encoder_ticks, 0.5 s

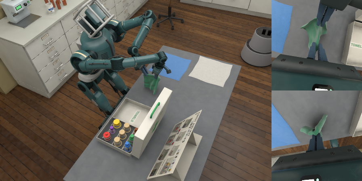R joints 107 -2 -116 54 -50 88 51, 506 22 148, -21 2 -98, -3 -100 -1, 3. L joints 117 18 -111 119 -103 72 103, 424 21 148, 48 -1 -88, -2 -100 0, 10. Torso joints 333. Base. Camera 1033 -1070 1343, -37 56 -74, 88 48 -8
3269,2022,733,2668,1476,3044,2625,3,3375,2248,787,3402,881,2863,3219,10,333,0,0,2048

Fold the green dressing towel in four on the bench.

3283,2017,746,2649,1486,3067,2619,0,3395,2263,806,3403,913,2875,3193,5,333,0,0,2048
